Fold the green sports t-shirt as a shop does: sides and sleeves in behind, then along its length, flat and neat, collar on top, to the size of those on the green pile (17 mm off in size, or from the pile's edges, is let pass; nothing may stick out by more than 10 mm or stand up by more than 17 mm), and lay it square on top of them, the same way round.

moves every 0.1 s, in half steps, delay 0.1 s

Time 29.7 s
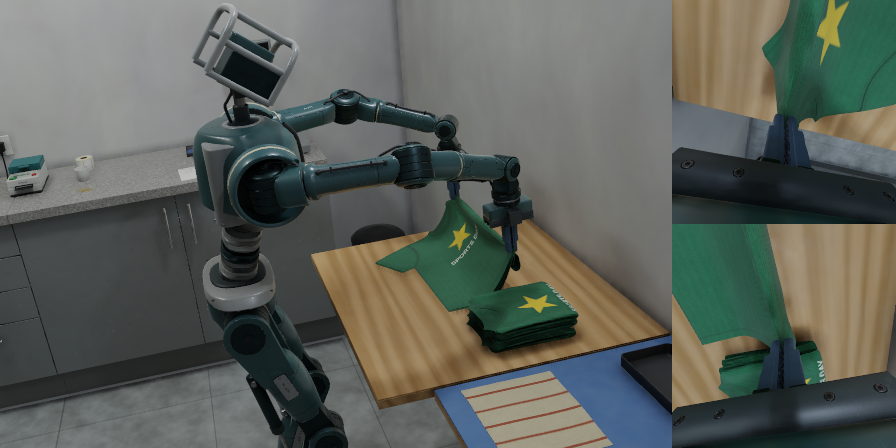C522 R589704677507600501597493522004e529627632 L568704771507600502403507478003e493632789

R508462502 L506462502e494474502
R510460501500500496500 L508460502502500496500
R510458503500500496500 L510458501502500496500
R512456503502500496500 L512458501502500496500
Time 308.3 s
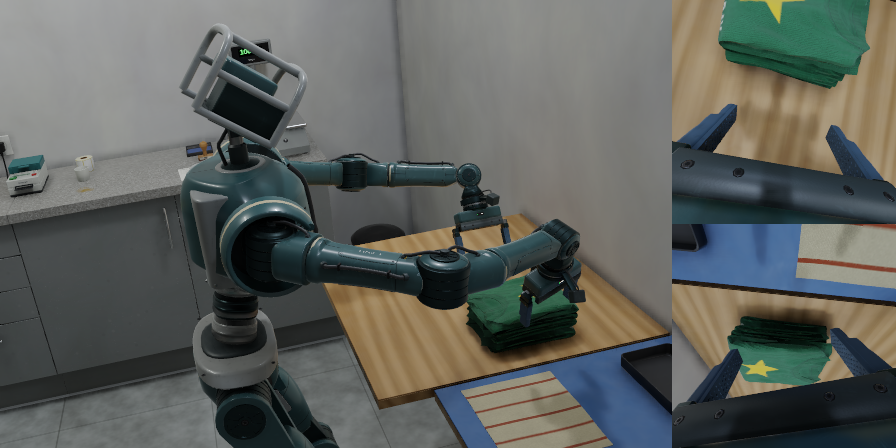C522 R591702598498592540412518456108e531643532 L575713680510587451402500479109e494658715

R505510480503518516500
R505508482503516516500
R503508488503514514500
R503506488503512510500
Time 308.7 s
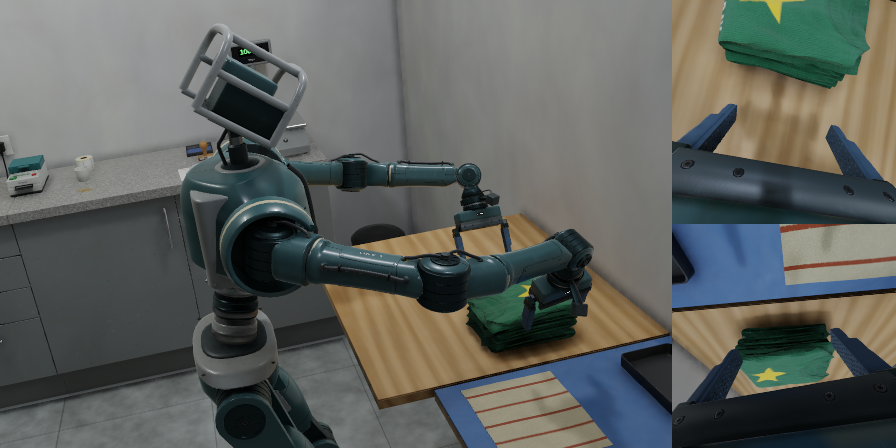C522 R592704594493590543405507469108e531645533 L575713680510587451402500479109e494658715

R501504490500510508500
R502504492500508508500
R502504494
R502502496500502502500
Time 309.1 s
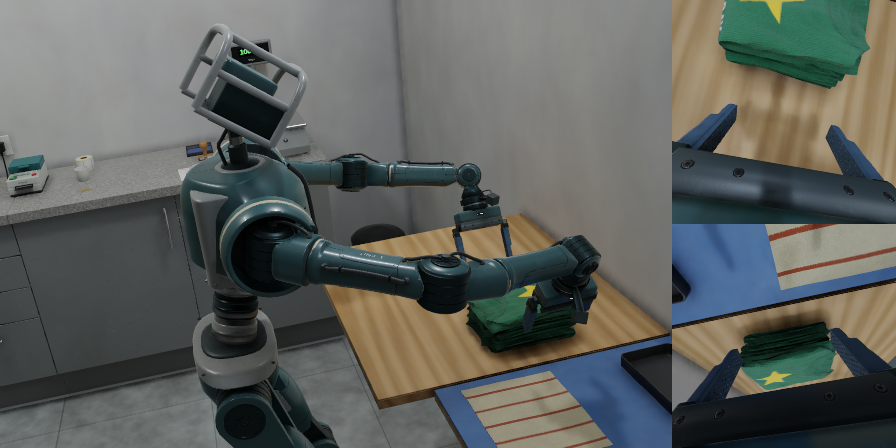C522 R592705592490589545403501477108e531646534 L575712680510587451402500479109e494658715

R500500498500502502500
hold
hold
R500500504
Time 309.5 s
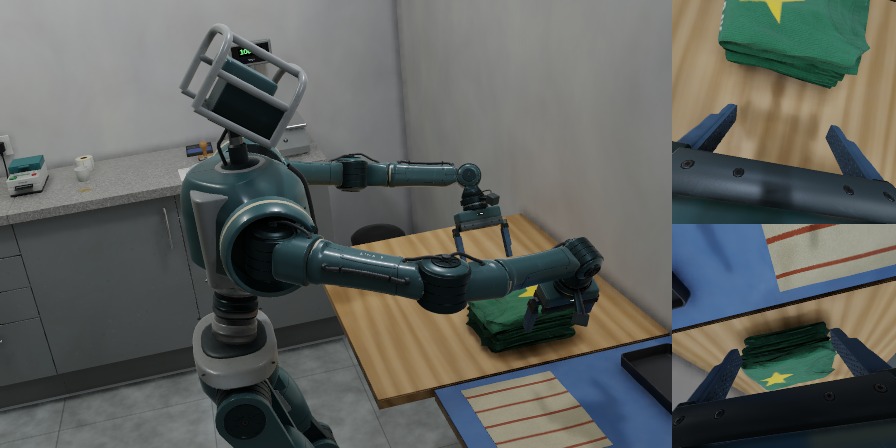C522 R592705591489588545402499478108e531646534 L575713680510587451402500479109e494658715

R500500506498500498496
R503502510496500498500
R503502512494500498490
R505502516494500496500
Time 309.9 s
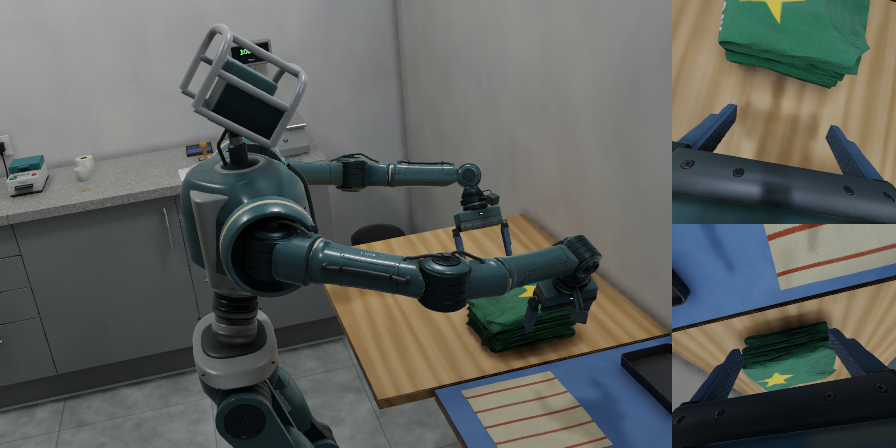C522 R593706593490590543402500478098e532646536 L575713680510587451402500479109e494658715

R505502522492500496491
R503504526490500497500
R505504526490500497490
R506504530490500497500
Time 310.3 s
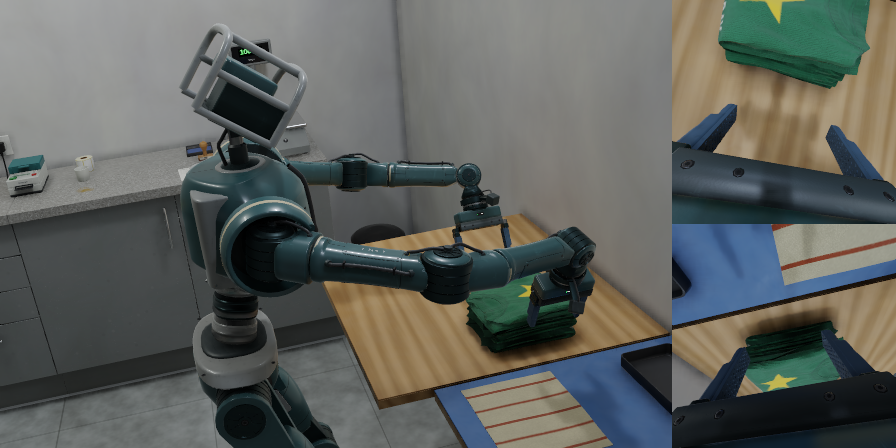C522 R594707598492593537403501478080e534645541 L575713680510587451402500479109e494658715

R506504530488500495489
R506504532488500495500
R508504532488500495489
R506504534488500495500
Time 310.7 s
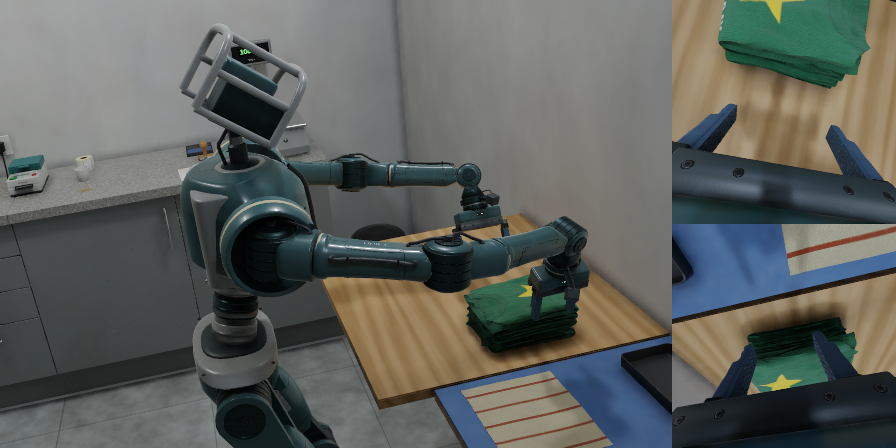C522 R595707605495596529403502478065e535644547 L575713680510587451402500479109e494658715

R506504532488502495489
R506502532488502495500
R508502532488500497491
R506504530488500497500
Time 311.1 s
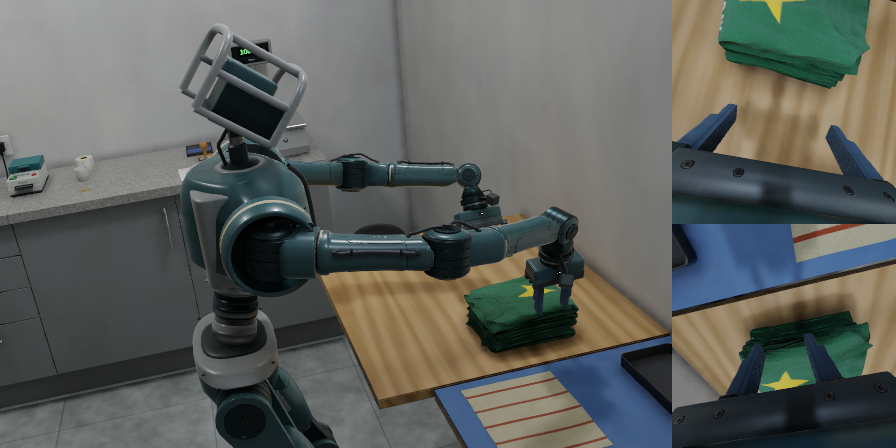C522 R596708611499598520402504478045e536643557 L575713680510587451402500479109e494658715

R505504528490500495493
R505504524490500497500
R505502522492500496496
R503502520494500496500
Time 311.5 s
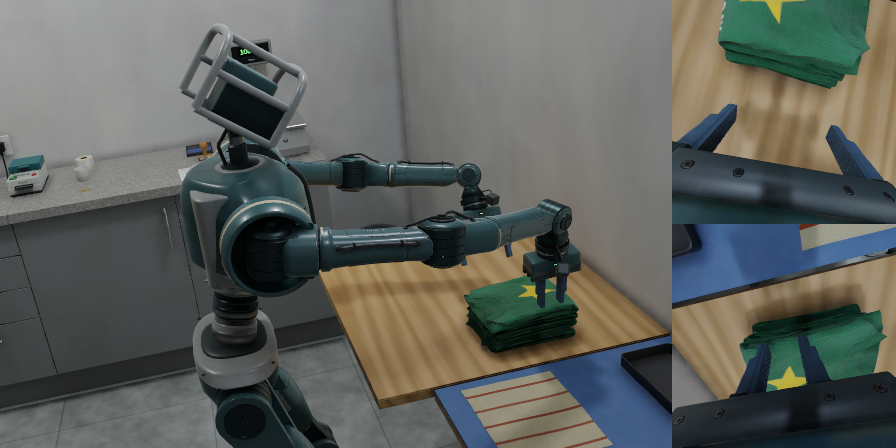C522 R598709617502599512403504478031e535643568 L575712680510587451402500479109e494658715

R503502514494500496500
R501502510
R500500506498502500500
R502500502
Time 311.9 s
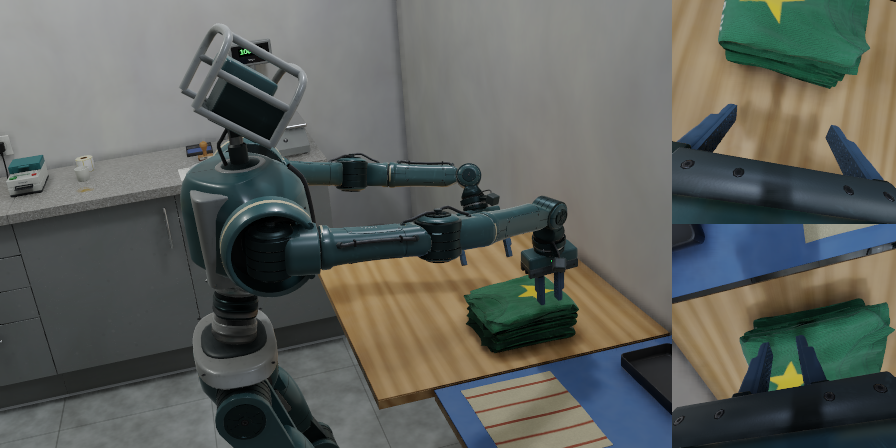C522 R598709620504600508403505478030e534643575 L575713680510587451402500479109e494658715

R502500502500500500497
R500500502500498500497
hold
hold
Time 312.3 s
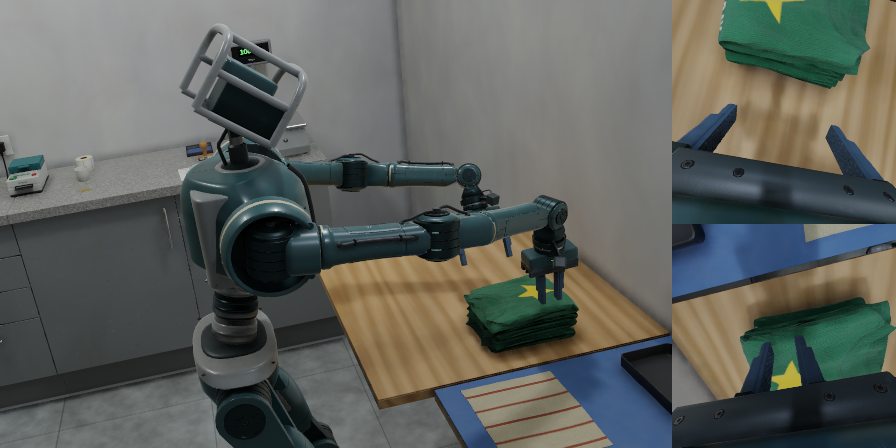C522 R598709621503600508403505478027e534643576 L575713680510587451402500479109e494658715

hold
R500502500
R500506500
R500510500
R500510500
R500508500
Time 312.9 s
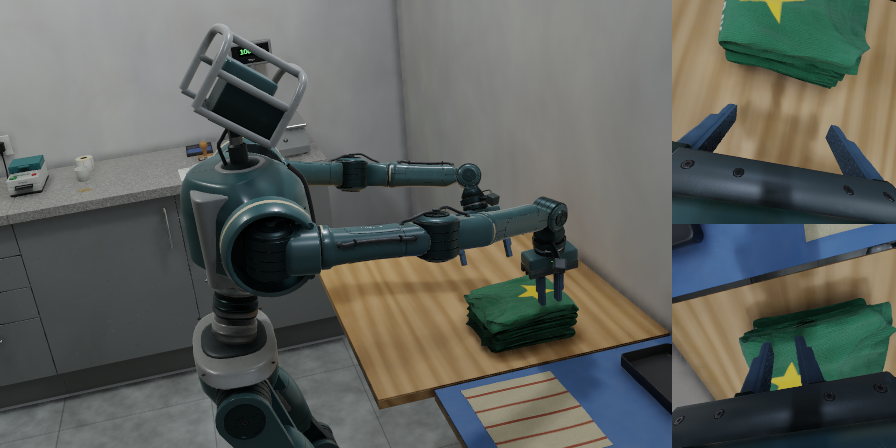C522 R598710621503600508403505478027e534644576 L575713680510587451402500479109e494658715

R500508500
R500510500
R500510500
R500510500
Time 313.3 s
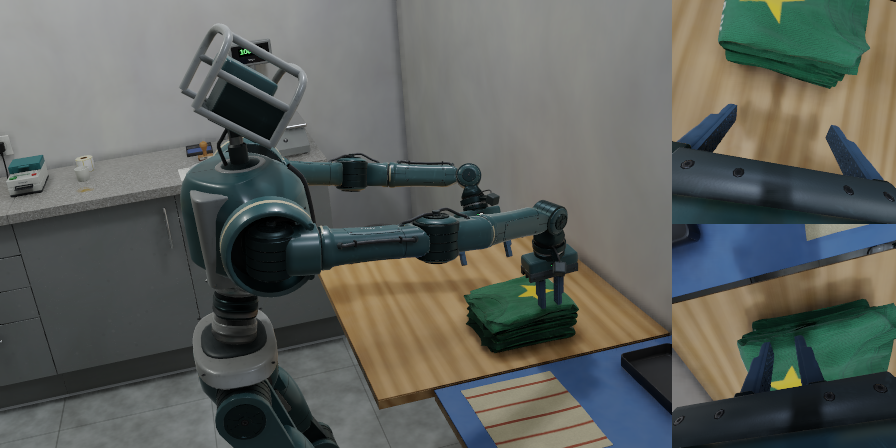C522 R598712621504600508403505478027e533645577 L575713680510587451402500479109e494658715

R498510500
R498508500
R500508500
R500510500
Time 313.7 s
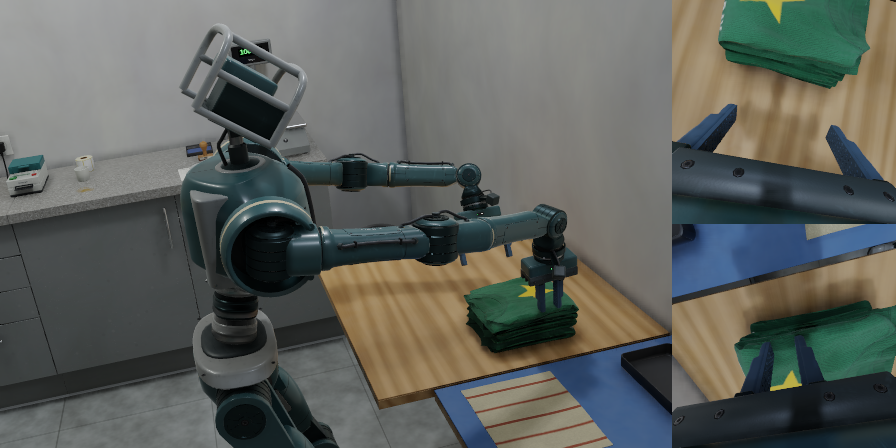C522 R598714620503600508403505478027e533646577 L575713680510587451402500479109e494658715

R500510502
R502508500
R500508500
R500510500
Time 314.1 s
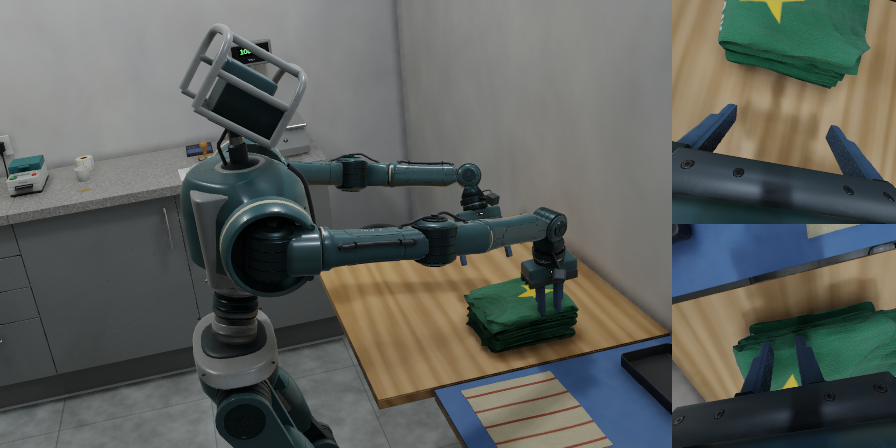C522 R598716621504600508403505478027e533647579 L575713680510587451402500479109e494658715

R500512500
R500512500
R500512500
R498512500
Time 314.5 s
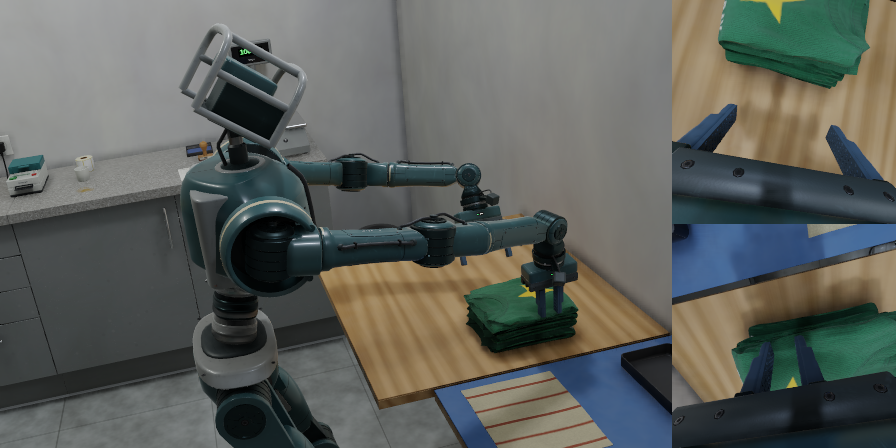C522 R598718621504600508403505478027e532648580 L575712680510587451402500479109e494658715

hold
hold
hold
R500504500
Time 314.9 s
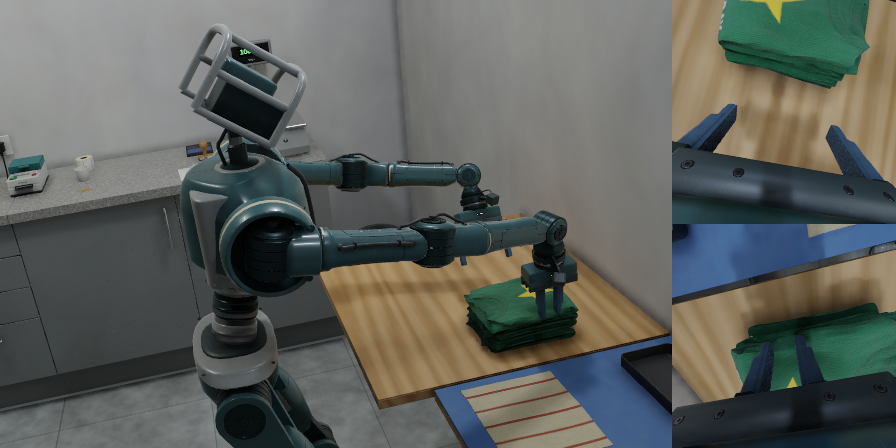C522 R598718621504600508403505478027e532648580 L575712680510587451402500479109e494658715

R500496500
R500486500
R500474500500500500503
R500466500500500500503
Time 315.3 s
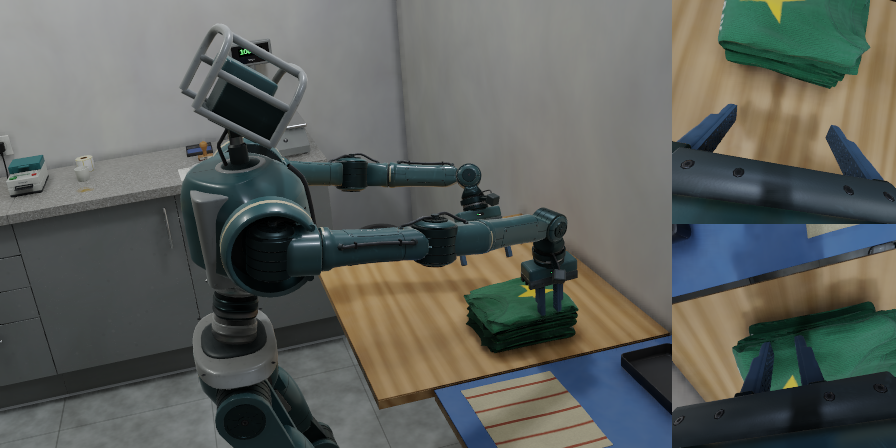C522 R598715621503600508403505478027e533647579 L575713680510587451402499479109e494658715

R500464500
R500468500
R498470498500502500508
R496468498
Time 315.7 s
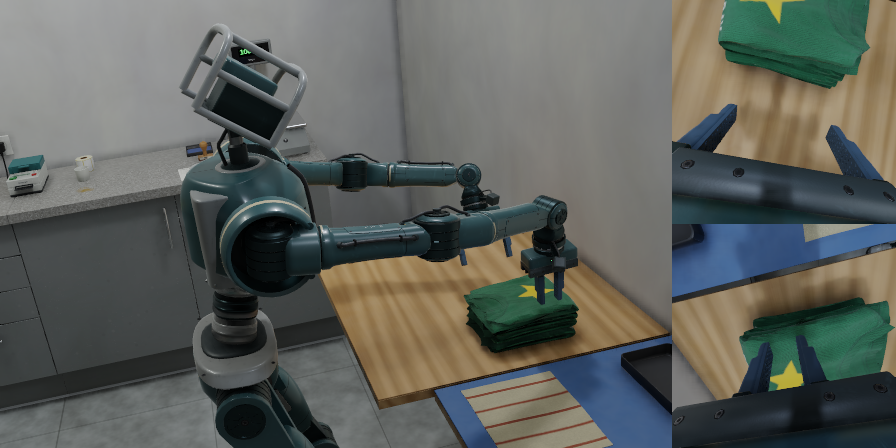C522 R598708621503600508403505478035e534643575 L575712680510587451402500479109e494658715

R492466496500500500509
R490464497
R488464495500500500512
R488462495
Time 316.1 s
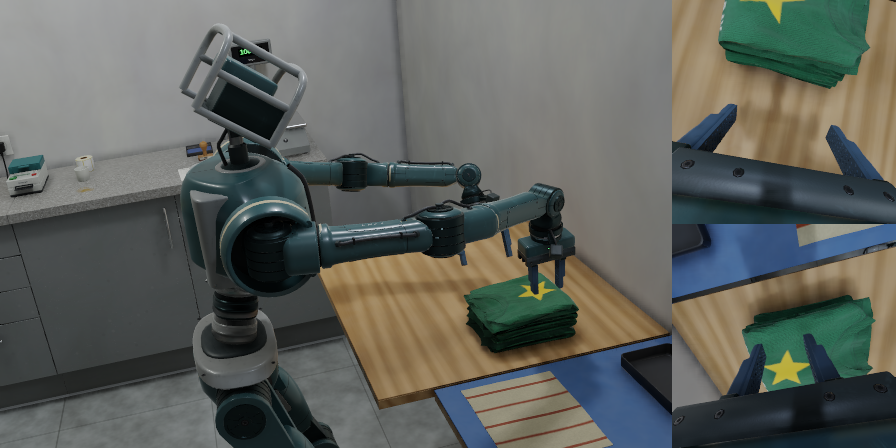C522 R596701620504600508403505478052e535639570 L575712680510587451402500479109e494658715

R486464493498500502514
R484464493
R484464495500500502515
R486464493
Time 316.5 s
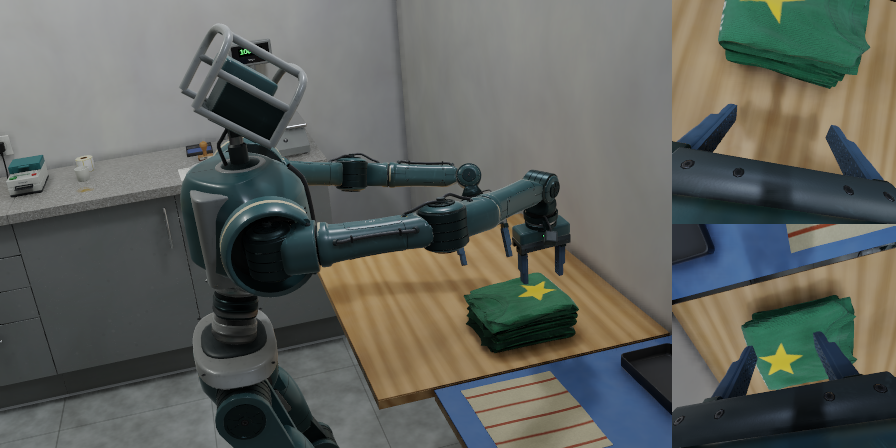C522 R593693618503600507403505478074e536633564 L575713680510587451402499479109e494658715

R484468493500500500514
R484470495
R486472495500500502510
R488472495
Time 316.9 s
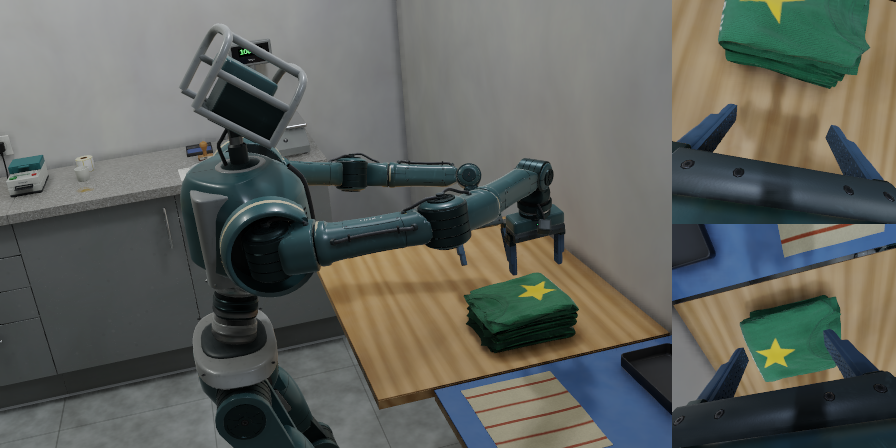C522 R589686617503600507403504478097e536629559 L575713680510587451402499479109e494658715

R488476495500500500507
R490482495
R492484494
R494490498
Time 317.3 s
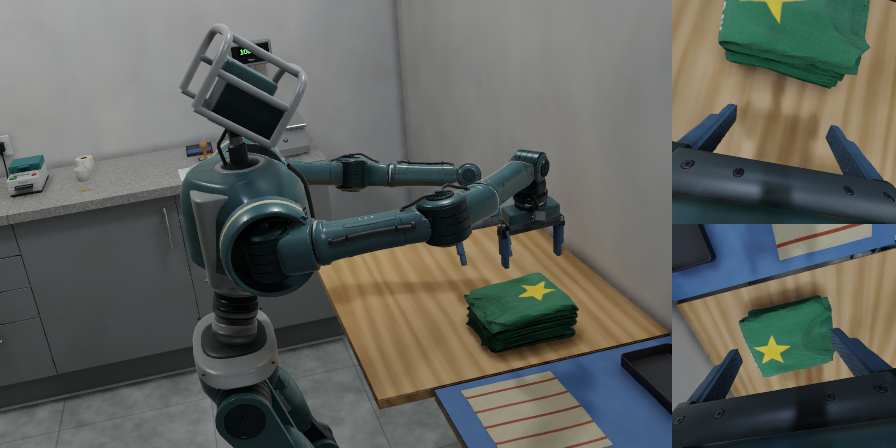C522 R587681616503600507402504478108e536626556 L575713680510587451402500479109e494658715

R496494500
hold
hold
hold
R500500498 L498498500
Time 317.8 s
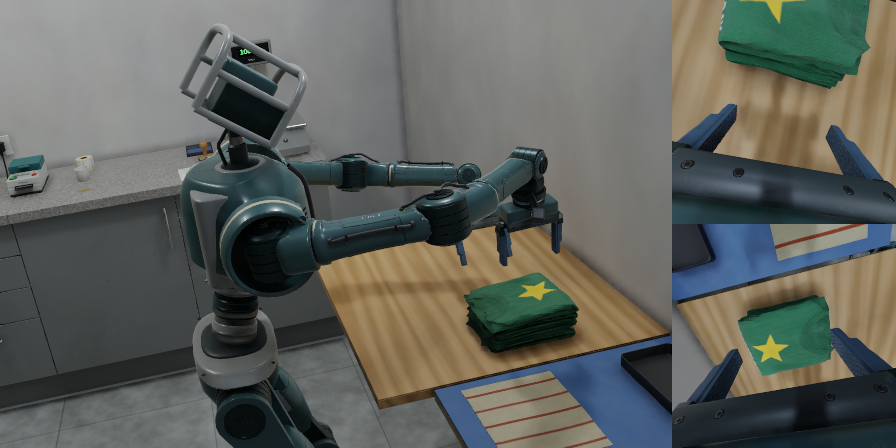C522 R586679616503600507402504478108e535625555 L575713680510587451402500479109e494658715

R498500496e498492494 L496494498502500500500
R494498494 L492488498506500500500
R492496492 L490480497508500500500
R487498489500500498500 L486476495508500500500
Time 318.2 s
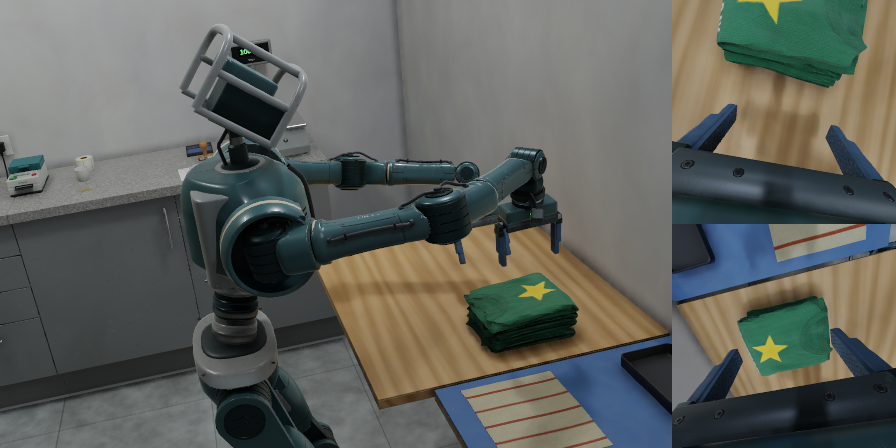C522 R585679615503600507402504478108e535624554 L573711679510588454402500479109e493658716

R485498487 L482474495510500499500
R485498485500500498500 L478470493512500499500
R485498485502500498500 L478466493514500497500
R483496483502500496500 L478462493514498497500
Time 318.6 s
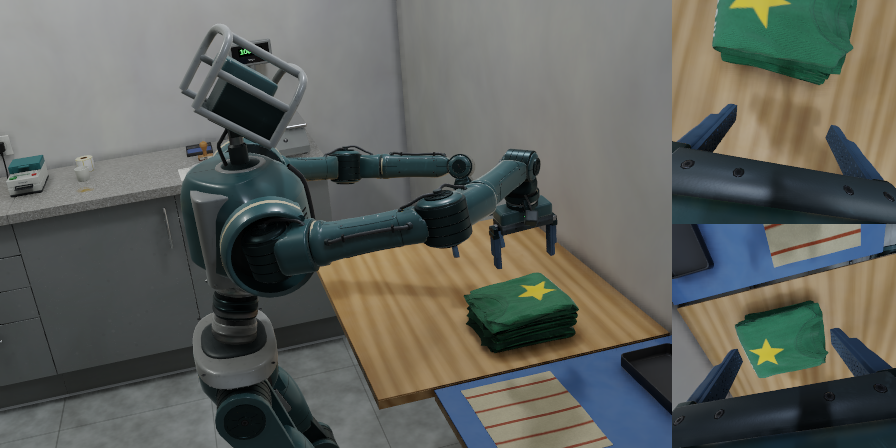C522 R582679612504600507403506478108e535623549 L569704678511591461402503479109e491655720

R481496483 L475460491514498499500
R481496481500500498500 L474460493514500499500
R481498481500500498500 L474460493516500499500
R481496481502500496500 L476460493516498499500
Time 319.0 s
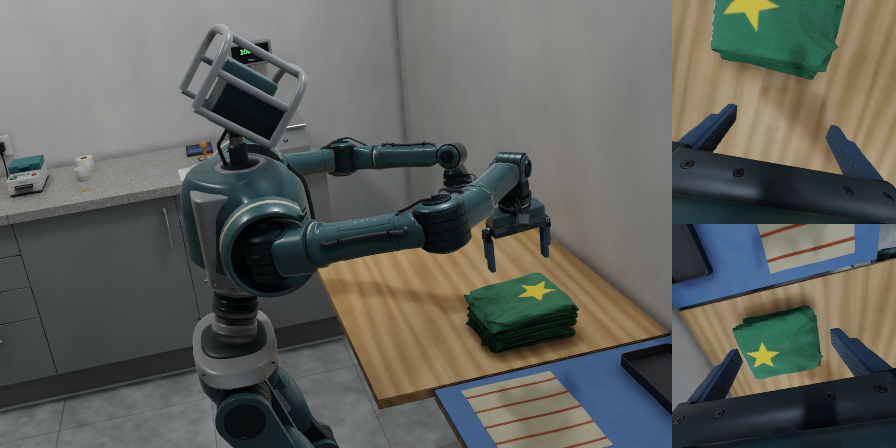C522 R578678608507599508403508478108e533622542 L564696677513595472403507478109e489650724

R481496483 L475460491514498499500
R483496483502500498500 L475462491514498499500e496470508
R483496485500500498500 L478464493514498499500
R485498485500498498500 L480466495512500499500
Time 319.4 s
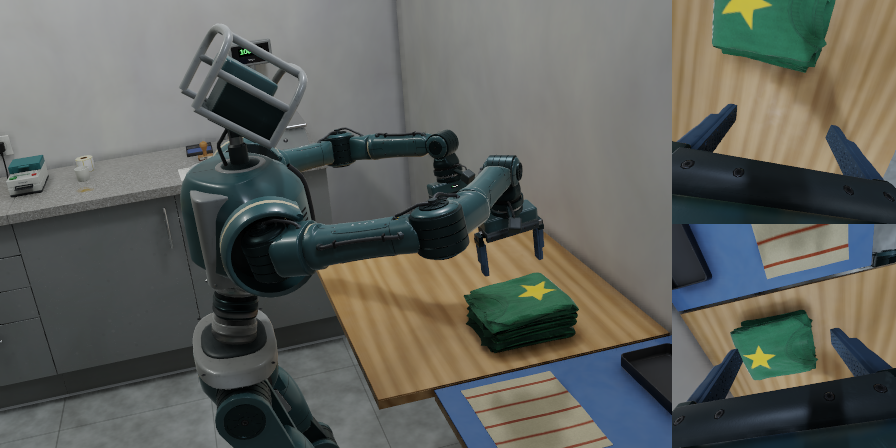C522 R574677604509599509403511479108e531621535 L558687675515597483403511478109e488644726

R485498487500498498500 L482470495510500499500
R487498489500500498500 L486476495508498500500
R489498491 L488480495508498500500
R494500492 L492484496506500500500
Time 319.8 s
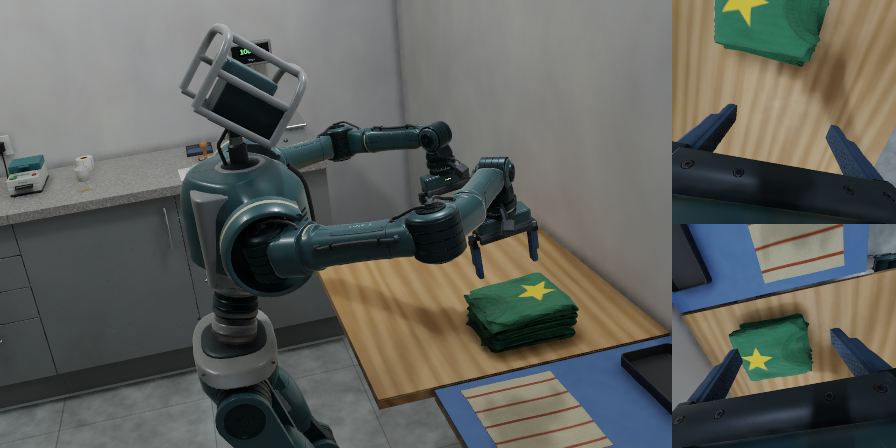C522 R571677601511599509403513478108e530621530 L555681674515598491403513478109e488640726

R498500496500500498500 L496492498
L498496500502500500500
R500498500
hold
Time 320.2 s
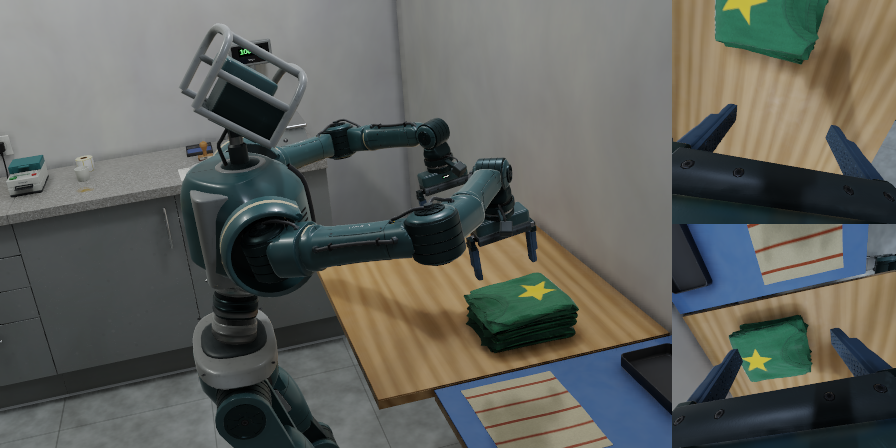C522 R570677600512599509403514478108e529621529 L554679674516599493403514478109e489639726

R500500500
hold
hold
hold
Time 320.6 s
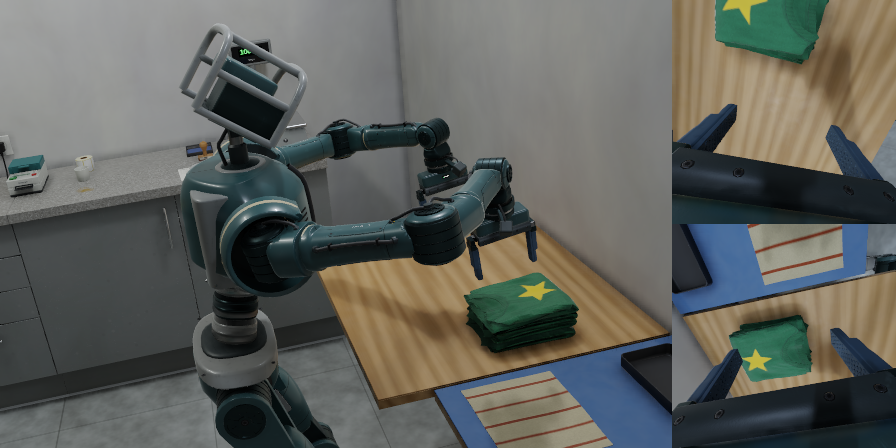C522 R570677600512599509403514478108e529621529 L554679674516599493403514478109e489638726

hold
hold
hold
hold
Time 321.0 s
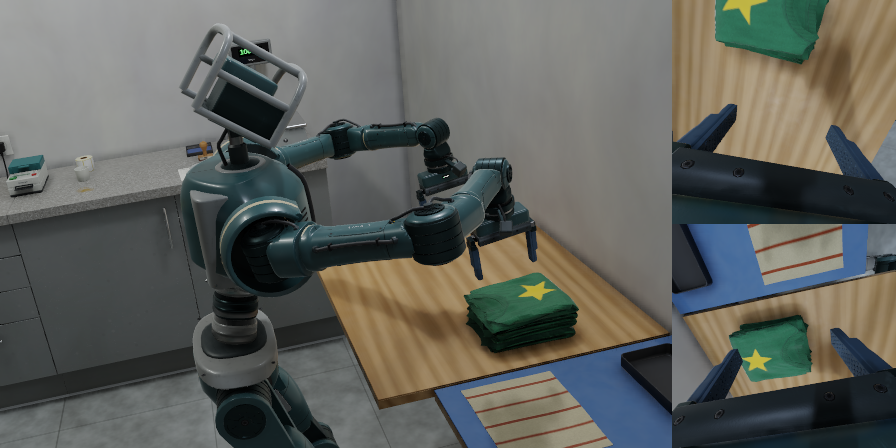C522 R570677600512599509403513478108e529621529 L554679673516599493403514478109e489638726

done
